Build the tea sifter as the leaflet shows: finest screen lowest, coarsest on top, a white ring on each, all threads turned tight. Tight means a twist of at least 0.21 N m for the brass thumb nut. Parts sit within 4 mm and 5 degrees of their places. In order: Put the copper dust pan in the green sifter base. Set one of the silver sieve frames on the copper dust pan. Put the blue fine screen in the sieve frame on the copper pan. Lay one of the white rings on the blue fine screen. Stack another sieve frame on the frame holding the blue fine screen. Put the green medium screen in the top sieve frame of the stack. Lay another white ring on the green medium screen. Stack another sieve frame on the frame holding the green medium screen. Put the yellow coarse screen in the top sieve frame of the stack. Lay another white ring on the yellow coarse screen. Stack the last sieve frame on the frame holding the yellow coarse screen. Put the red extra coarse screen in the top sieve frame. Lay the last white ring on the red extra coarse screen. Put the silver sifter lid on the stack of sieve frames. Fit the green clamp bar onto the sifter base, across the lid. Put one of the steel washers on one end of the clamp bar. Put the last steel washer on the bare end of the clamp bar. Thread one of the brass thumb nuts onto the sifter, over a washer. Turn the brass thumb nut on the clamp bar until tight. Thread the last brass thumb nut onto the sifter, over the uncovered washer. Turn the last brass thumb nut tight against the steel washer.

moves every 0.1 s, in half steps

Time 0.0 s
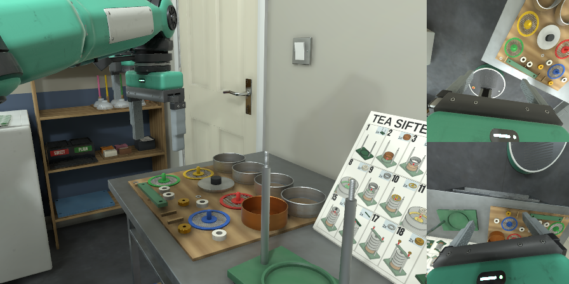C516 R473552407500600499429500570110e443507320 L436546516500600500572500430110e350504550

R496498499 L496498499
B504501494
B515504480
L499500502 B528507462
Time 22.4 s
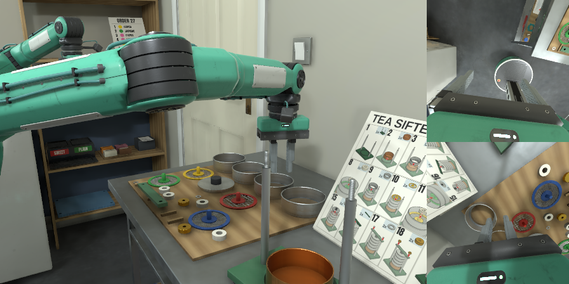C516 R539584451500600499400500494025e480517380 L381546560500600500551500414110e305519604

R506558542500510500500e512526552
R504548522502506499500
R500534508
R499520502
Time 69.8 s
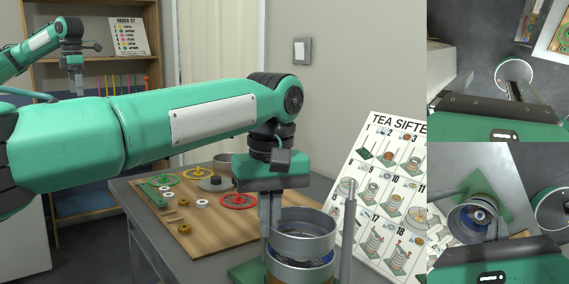C516 R520583376500600500401500484003e445530320 L382546560500600500551500414110e305519604

R498518499
R498512499
R498512501
R498512501
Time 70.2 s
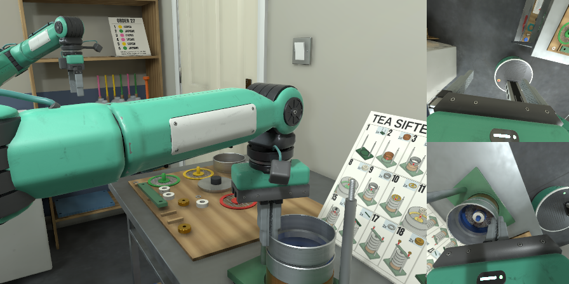C516 R520586377500600500401500484003e445531320 L382546560500600500551500414110e305519604

hold
R498500499
hold
hold
R498498499
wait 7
R498498499500500500517
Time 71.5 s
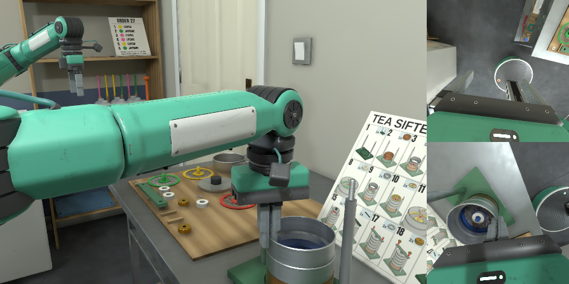C516 R520587376500600500401500484003e445531320 L382546560500600500551500414110e305519604

hold
hold
hold
R498492501
R498472501
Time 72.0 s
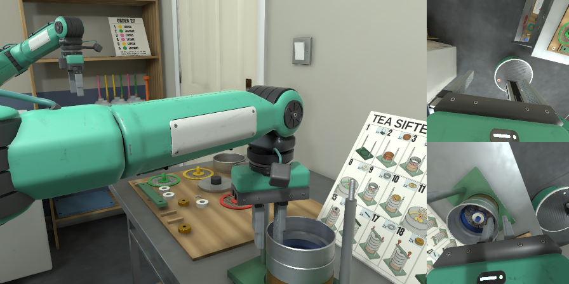C516 R520587376500600500401500484020e445531320 L382546560500600500551500414110e305519604

R498448501
R496420499
R496396499
R496386501
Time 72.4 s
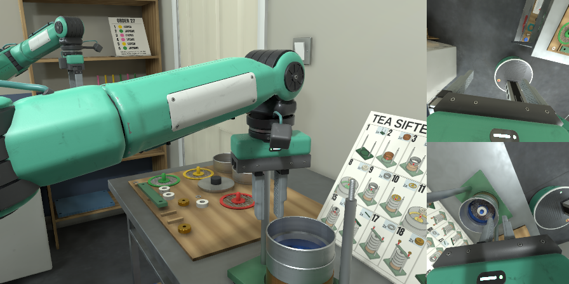C516 R520571376500600500401500484020e446529321 L382546560500600500551500414110e305519604

R494388507
R487394521498498499500
R477408543498496499510e522460525
R464442573500492500500
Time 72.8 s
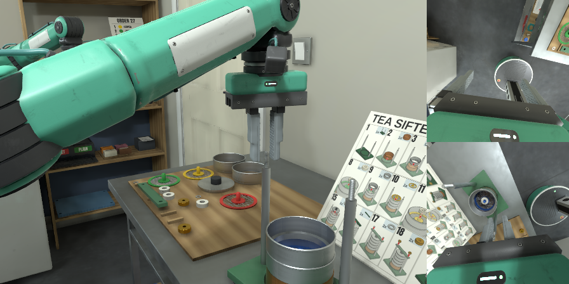C516 R517549381500600500402500482026e449523325 L382546560500600500551500414110e305519604

R456476593500488500500
R451500600500486500500
R450508604500486500500
R451516602502486501500
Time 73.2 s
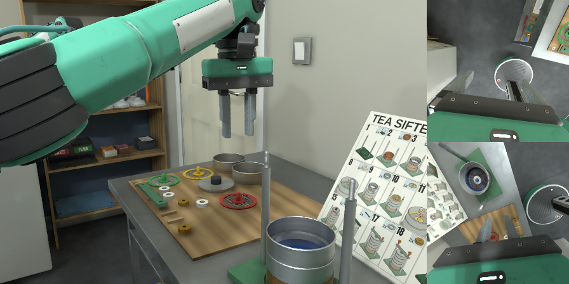C516 R508547402501600499404500473030e455518331 L382546560500600500551500414110e305519604

R451524600502486501500e530476540
R452530598502486501500
R454536597500488500500
R455540595500488500500
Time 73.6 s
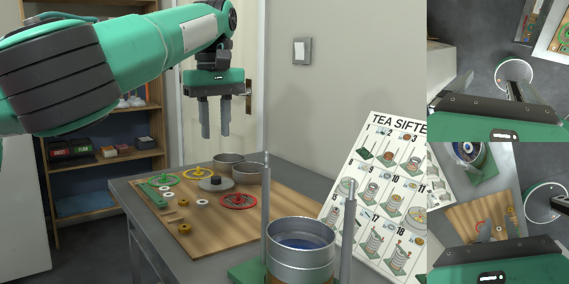C516 R499554423500600499407500464030e461514340 L381546560500600500551500414110e305519604

R454542597502486501500
R453540595502486501500e535482565
R453540595502488501500e535482571
R455540595500488500500e537486580
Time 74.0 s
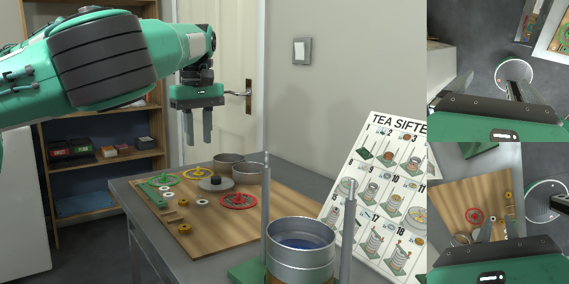C516 R489563444500600500411500455030e469510353 L382546560500600500551500414110e305519604

R455540595500486500500e536490584
R455540595502486501500
R453542595502486501500
R456540593502488501500
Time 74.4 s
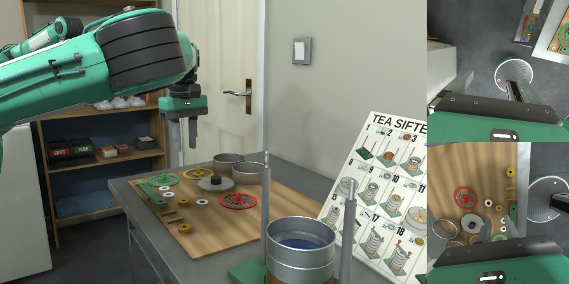C516 R480572464500600499416500446030e476509372 L381546560500600500551500414110e305519604

R455538595502488501500
R453540595500486500500
R453540595501486498500e512506608
R456540593502486499500e505510608
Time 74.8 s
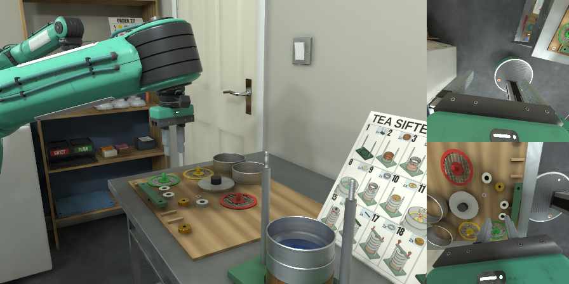C516 R471581485500600499421500438030e480510394 L381546560500600500551500414110e305519604

R456540593502488501500e501514602
R456540593502488501500
R458538584502488501500
R465542567502490501500
